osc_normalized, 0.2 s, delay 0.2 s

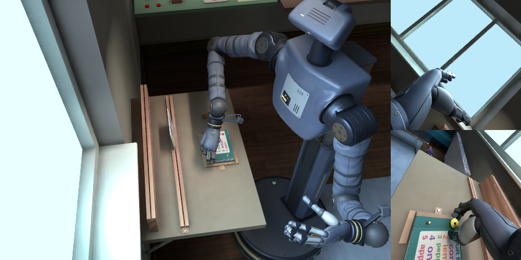R 367 -155 45, 0 -2 -100, 68 73 -1, 31, tips 15 23 124, 24 70 125, 7 70 125, -10 40 66, -21 39 60. L 392 380 444, 48 -87 13, -83 -50 -26, 96, tips 15 12 123, 21 -106 124, 4 -106 125, -13 -107 122, -28 -104 102. Camera 826 687 1313, -27 -60 -75, -90 43 -2

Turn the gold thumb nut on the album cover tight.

[0.002, -0.004, 0.000, -0.002, 0.003, 0.419, 0.33, 0.000, 0.000, 0.000, 0.000, 0.000, 0.000, 0.000, 0.000, 0.000, 0.000, 0.000, 0.000, 0.000, 0.000, 0.000, 0.000, 0.000, 0.000, 0.000, 0.000, 0.000, -1.00, 0.000, 0.000, 0.000, 0.000, 0.000, 0.000, 0.000, 0.000, 0.000, 0.000, 0.000, 0.000, 0.000, 0.000, 0.000]
